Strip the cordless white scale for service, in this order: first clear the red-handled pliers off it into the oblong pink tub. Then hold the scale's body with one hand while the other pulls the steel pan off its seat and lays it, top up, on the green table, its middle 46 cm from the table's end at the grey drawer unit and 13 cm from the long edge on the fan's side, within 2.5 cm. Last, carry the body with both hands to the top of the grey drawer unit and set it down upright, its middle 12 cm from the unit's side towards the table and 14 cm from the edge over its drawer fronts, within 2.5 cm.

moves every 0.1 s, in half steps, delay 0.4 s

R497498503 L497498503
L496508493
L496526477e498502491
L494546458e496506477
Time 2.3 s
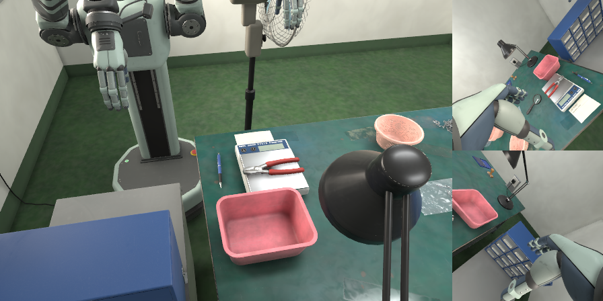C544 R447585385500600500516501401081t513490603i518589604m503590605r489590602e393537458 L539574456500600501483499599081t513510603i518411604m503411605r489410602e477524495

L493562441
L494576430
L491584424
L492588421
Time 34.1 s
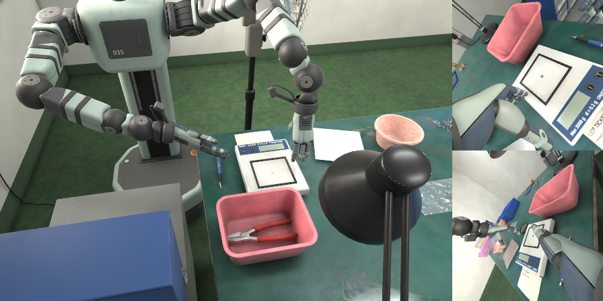C544 R494633412583486554553553433025t547587563i523620581m503629586r485621582e374610423 L548645408494592539488461591081t513511603i518411604m504411606r489410602e523564472

R506508466560520491500t496502500 L502506499492412506500
R505504478540514495500t499500500 L500506500495414507500
R501500489523508496500t501500500 L500506500495418507500
Rt504499500 L499506498495426504500
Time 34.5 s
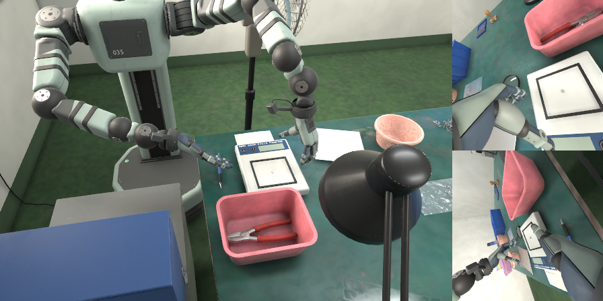C544 R497633400588454513548582469025t547587563i523620581m503629586r485621582e377623427 L548645404469592525434460564081t513511603i518411604m504411606r489410602e522566469

L498504501495444504500
Rt501500500 L497502503497462503500
Rt499501500 L498498501498478501500
L498498501
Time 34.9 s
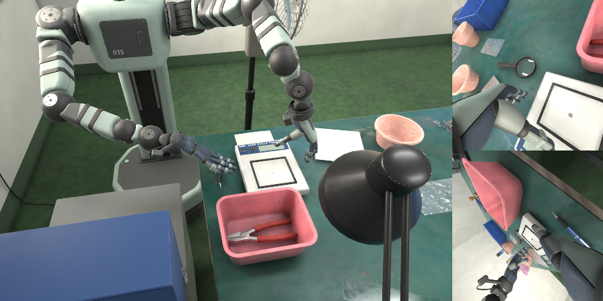C544 R498635394586450486549587492025t546587563i523620581m503629586r485621582e380627429 L548647402457590496410458513081t513511603i518411604m504411606r489410602e522569467

hold
L497498503500500500500
hold
hold
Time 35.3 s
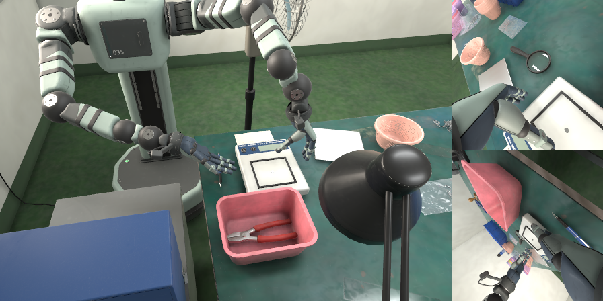C544 R498635393585450486549587492025t548587563i523620581m503629586r485621582e380627429 L548648401459589481411456485081t513511603i518411604m504411606r489410602e521571465

hold
hold
hold
L495498504
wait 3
R503512503 L495510504
R504526505 L494522505
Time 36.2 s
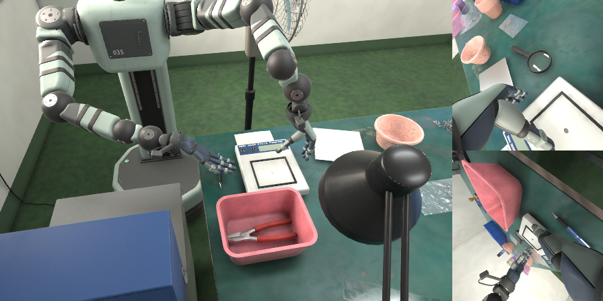C544 R498635393585450486549587492025t546587563i523620581m503629586r485621582e380626429 L548648401459589481412456484081t513511603i518411604m504411606r489410602e521571465

R504532505 L494530502
R503530503 L493530501
R503524503 L491524502500502500500
R503516503 L491514502
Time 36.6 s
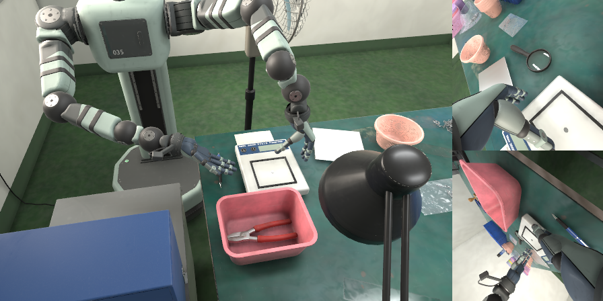C544 R499637394585450486550587492025t546587563i523620581m503629586r485621582e380627430 L547650401459589481412456484081t513511603i518411604m504411606r489410602e522571466

R507508505 L487506500e501514494
R512500505 L483500501
R511498504 L483498501
R511498504 L480498498
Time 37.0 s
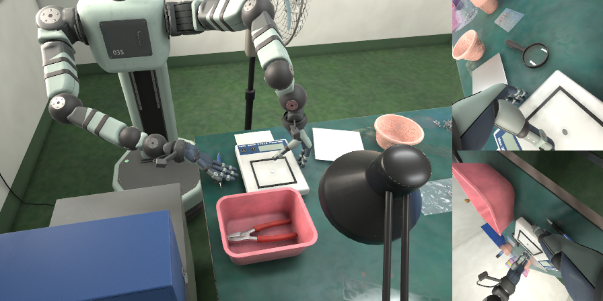C544 R500643394585450486549587492025t546587563i523620581m503629586r485621582e383630432 L546656401459589481412456485081t513511603i518411604m504411606r489410602e522574465

R508498504 L477498498
R508496504m500497503 L475498498
R509496505m500497502 L476498496i500505502m499506501r500504501
Rm500498502r499500500 L479498497i499507503m499509502r500507502
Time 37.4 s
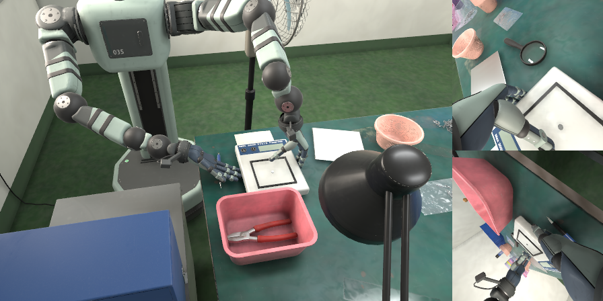C544 R503644394585450486549587492025t546587563i523620581m503629586r485621582e386630433 L544657401459589481411456485081t513511603i518410604m504408605r489409602e523575465

R508490506m500499500 L480494498i499510504m499511502r500509503
R506482508m499499501 L480488498i499511504m499513502r500510503
R505472509 L480482498i499513505m499514503r499511503
R506464511m498499502r497498503 L480476498i499513505m499514503r500511503
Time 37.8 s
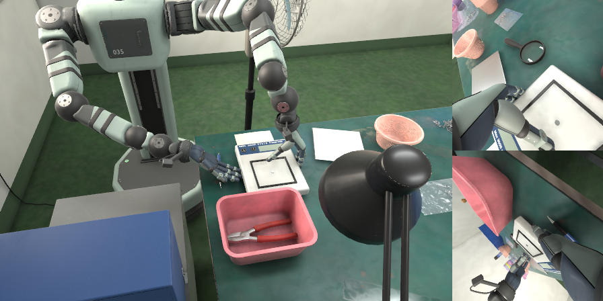C544 R504644394587452486547588492025t546587563i523620581m504629585r486622582e387629433 L542656401460590481411458484081t513511603i518404601m504403603r490404600e523575465

R505458512m498498503r496497504 L482472500i500512504m499514502r500511503
R507458515m497495506r496496506 L484470503i500511504m499513502
R509466514m497494508r496493509 L486480502
Rm496493509r495492510
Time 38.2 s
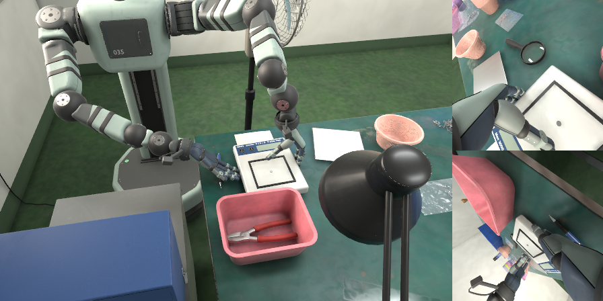C544 R504642394587454486546589492027t546587563i523620581m505633580r487626576e386627432 L542654401460590482411457484081t513510603i517408603m503407604r489408601e523574466

Rm496491511 L485496497
Rm496490512r494490512 Lm500510501
Rm496490512r495489513 Lr501505502
Rm496490512r495488513
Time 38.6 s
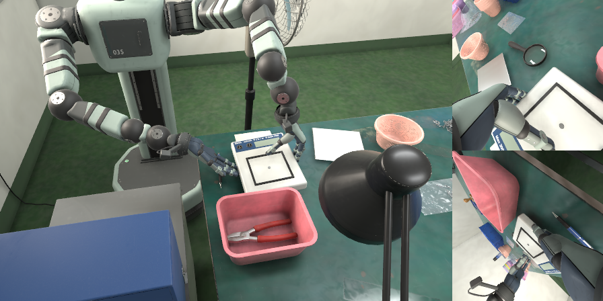C544 R503638395588454486545589491028t546587563i523620581m505635577r487628573e385625430 L542650402460590481411457484081t513511603i517412605m503411605r489412602e523571467

R503476513m497489513r495487514 L476490499i500507502r501505501
R489464515r495486514 L459478500m500509501r501504501
R472456513m497489512r495486514e473514499 L439470499
R458454509m497488512 L422470494i500507502
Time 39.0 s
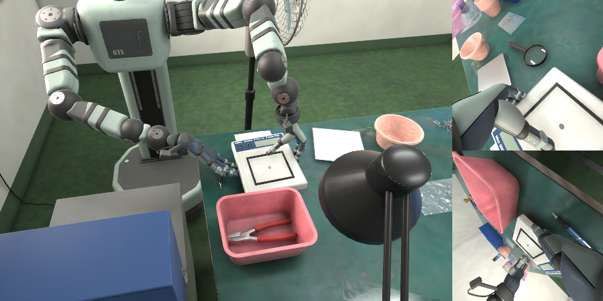C544 R503638394588455486544589491027t546587563i523620581m504633579r486626575e385625430 L542650402460590481411457484081t513511603i517412605m503411605r489411603e523571467

R444462502m497488513r495486513 L409480487i500507502r500504501e470476483
R431472495m497488512r495488512 L396488478m500510501
R420478488m497488512r495488512 L386496473
R415480485m497489510r495487512 L379498470
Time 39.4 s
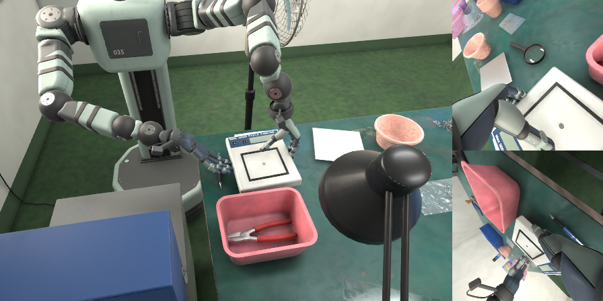C544 R497635395589456486543590491025t546587563i523620581m504630583r485624579e379625429 L536647402461590481411458484081t513511603i518411604m503410605r490411603e522569468

R416482487 L379498470r500505501e441490458
R414482488m498490510 L378498472m500511501e434490458
R416482489 L377498475
R414482488m498490509r496489510 L376500476r500505501
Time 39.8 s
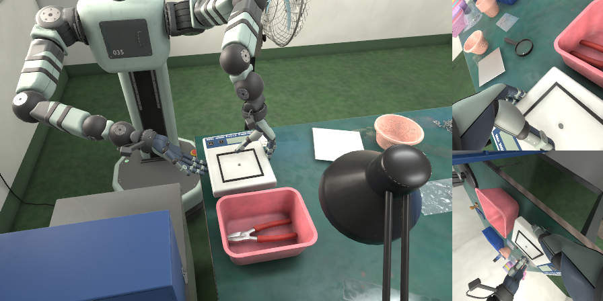C544 R478633390589456486543590491024t546587563i523620581m503629586r485622582e362624427 L517645398461590481411458484081t513511603i518411604m503410605r490410602e516564464

R416482489m498489510 L377500475
R414482488r496490509 L376500476
R416484489m498491508e452508530 L377500477e413506468
R417484488e456508531 L377500477e407506473
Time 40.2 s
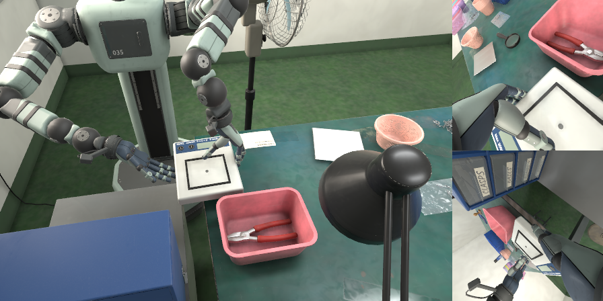C544 R456633385589456486543590491024t546587563i523620581m503628587r485621583e343622429 L495645392461590482411458484081t513511603i518411604m504410605r490410602e504562456

R419490490r495491508 L378504479498502504500m499512501e407518473
R419500490m498492507 L381514479r500505501
R430518491r495491507 L391534482i499508502
R448542494r496492507 L408556486
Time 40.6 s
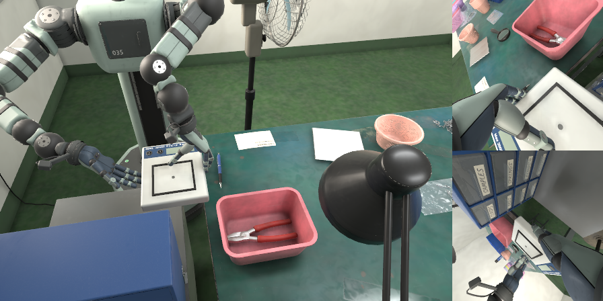C544 R433634380589456486543590492024t546587563i523620581m504628587r485620583e328619435 L473646387461590482411458484081t513511603i518411604m504410605r490410602e488563449

R473560499 L433574491
R497574503 L458588496i500508502
R512578505 L473594499i500508502
R518580509r496492508 L477594501i500508502
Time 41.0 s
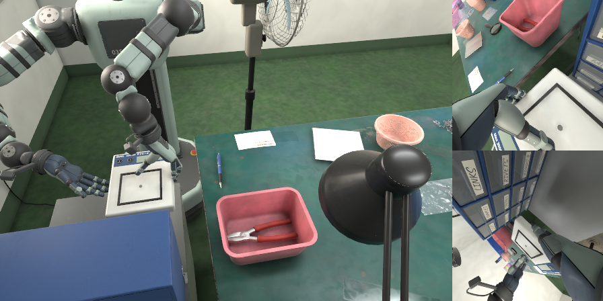C544 R413639376588455485544590492024t546587563i523620581m504628586r485621583e318617442 L452651383462590481410459484081t513511603i518411604m503410605r489410602e470568444

R518578509 L478590502i500507501
R519570510m498491509 L478582502
R520552509 L481566503i500506501m500511502
R523538509m498490510r496492507 L481550503i500505501
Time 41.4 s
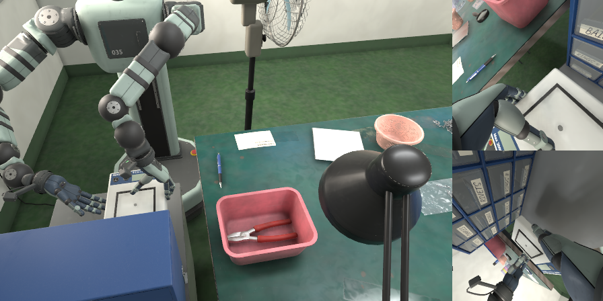C544 R407658375588455486544589492025t546587562i523620581m504629585r485621582e320622442 L447671381461590481411458484081t513511603i518412604m503410605r489410602e463582440

R522522508m498490510r497492507 L481534503r501504502
R523516509 L481526505i500504500
R522514508 L483522504i500503500m500512501
R522512508r497492508 L483522504
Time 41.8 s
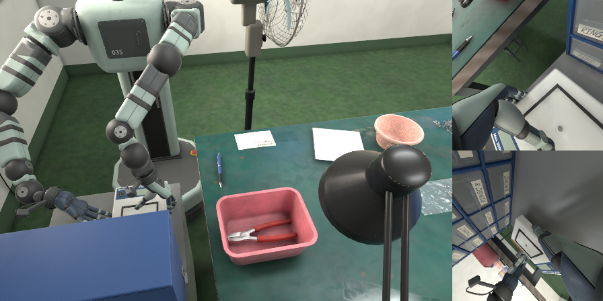C544 R407675375588455486544589492025t546587562i523620581m504629585r484622582e328631442 L446687381461590481411458484081t513511603i518412604m503410605r489410602e460595440

R525510508r498492508 L483516504i500503500r500505501
Rr498494505 Li499503500
Rm497495505r498495504 L478504502i499503500
hold
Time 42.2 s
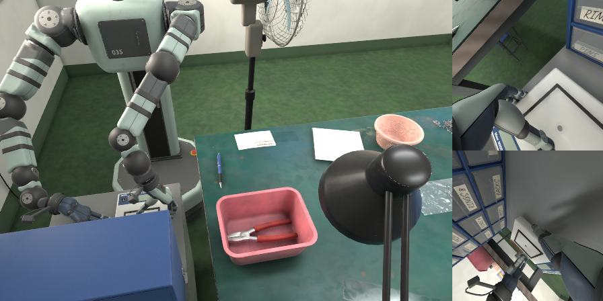C544 R406681375588455486545589491024t546587562i523620581m504627587r484619584e333635441 L446693381461590481411458484081t513511603i518411604m504410605r490409602e457601440

Rr498500500
R518492509m496499501r497501499 L485504504m500514501r500506501
R506490508m496500500r497502498 L502504506
R494490505m496500500r497503497 L518500509i500503500
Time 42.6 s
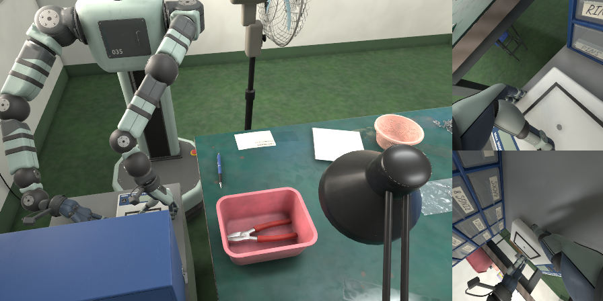C544 R406683375588455486545589491021t546587562i523620581m504622593r485614589e335636441 L447694381462591481410459484081t513511603i518409604m504409605r490409602e456603441

R481486503501500492500m496500499 L525490511i500500499
R474470503m497501498r501505495 L526468512i500496499r500498500
R471448506m501504495r502504496 L517440512m499495500r500496499
R471426509m503505495r502503497 L510418512m500490500r500496499
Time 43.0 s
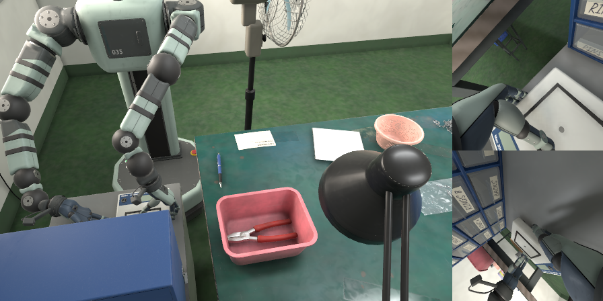C544 R406683375587453486547588492022t546587562i523620581m504624592r484616587e335637441 L448695382461590482411458484081t513511603i517414605m504415605r490413603e458603440

R468410511m503504496 L509404514m500490499
R471414512 L507410512m500494499
R478434508 L505432509
R485458504e479486509 L505456506
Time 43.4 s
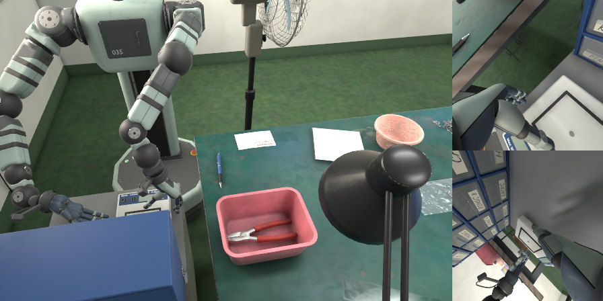C544 R400674375586450486549587492023t546587562i523620581m501626589r484621583e329634443 L452686384459589481411456485081t513511603i517412605m503419606r490412602e467594439

R495480504 L501480504
hold
hold
L503500503
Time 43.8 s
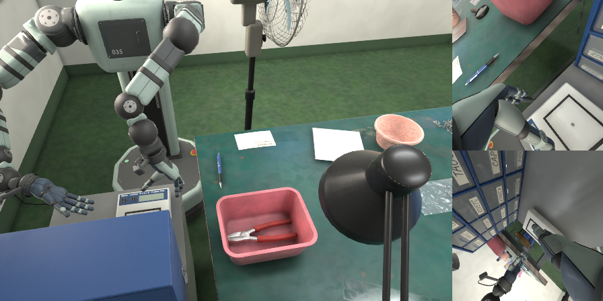C544 R394658377586450486549587492024t546587562i523620581m504628586r485621582e317624446 L453669385459589481411456485081t513511603i517411604m503411605r490410602e472579441

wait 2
R504498502 L505500503
L507500502
R504498502
hold
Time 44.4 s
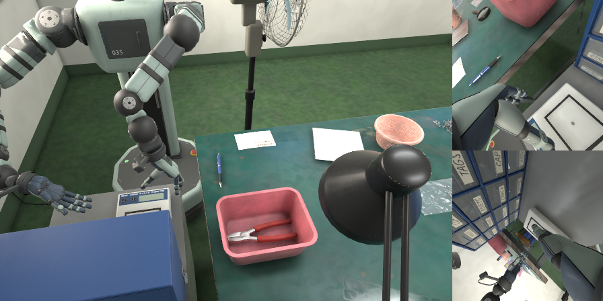C544 R394657377585450486549587492024t546587562i523620581m504628586r485621582e316624447 L453668386459589481411456485081t513511603i517411604m503411605r490410602e473578441

hold
hold
hold
hold
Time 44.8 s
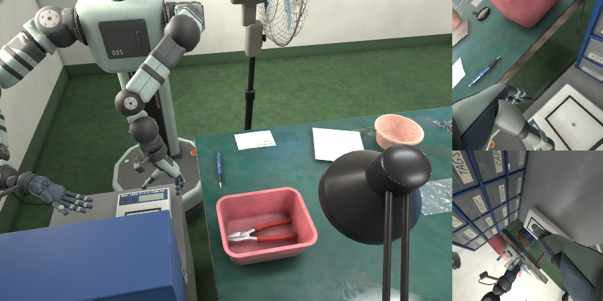C544 R394657377585450486549587492024t546587562i523620581m504628586r485621582e316624447 L454668386459589481411456485081t513511603i517411604m503411605r490410602e473578441

hold
hold
hold
hold
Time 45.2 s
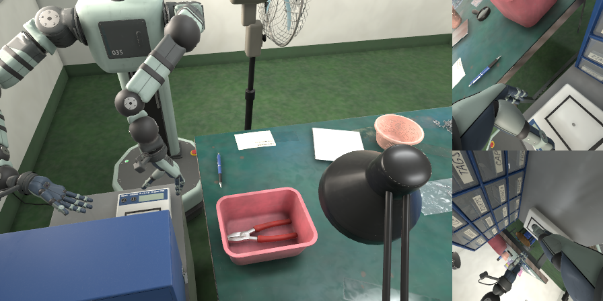C544 R394657377585450486549587492024t546587562i523620581m504628586r485621582e316624447 L454668386459589481411456485081t513511603i517411604m503411605r490410602e473578441

hold
hold
hold
hold
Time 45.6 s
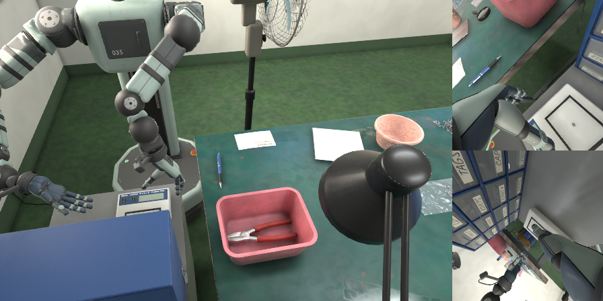C544 R394657377585450486549587492024t546587562i523620581m504628586r485621582e316624447 L454668386459589481411456485081t513511603i517411604m503411605r490410602e473578441

done
